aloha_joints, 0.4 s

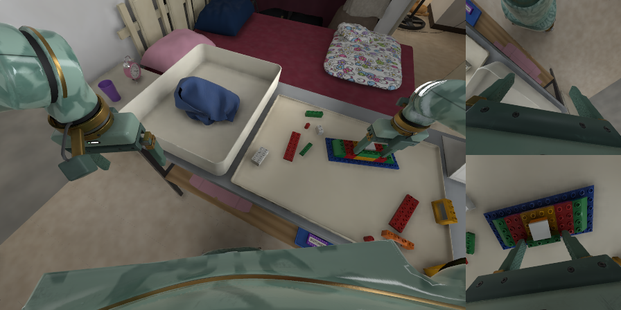R joints 24 75 -21 105 107 -106 -113, 415 -469 54, -1 0 -100, -23 -97 1, 73. L joints 96 53 -76 138 137 -122 127, 357 193 195, 0 0 -100, 0 100 0, 110. Torso joints 254. Base. Camera 169 -6 512, 51 -4 -86, -8 -100 0
[1.669, 0.922, -1.331, 2.402, 2.386, -2.136, 2.217, 1.00, 0.418, 1.301, -0.358, 1.830, 1.873, -1.853, -1.973, 0.66, 0.254, 0.000, 0.000, 0.000]

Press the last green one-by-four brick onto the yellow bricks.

[1.669, 0.922, -1.331, 2.401, 2.386, -2.136, 2.216, 1.00, 0.740, 1.149, -0.484, 1.741, 1.979, -2.148, -1.817, 0.72, 0.254, 0.000, 0.000, 0.000]
